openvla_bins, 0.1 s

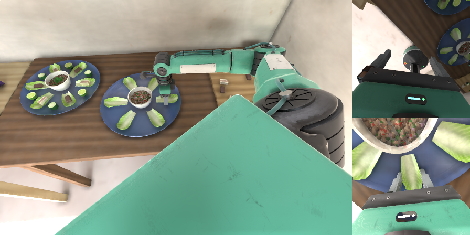R -51 -98 792, 0 53 85, -9 -85 53, 49. L -513 -36 365, 0 53 85, 76 -55 34, 110. Head -40 58. Camera 642, 0 -53 -85

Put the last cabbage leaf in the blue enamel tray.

128 128 128 128 128 128 143 128 128 128 128 128 128 255 128 128
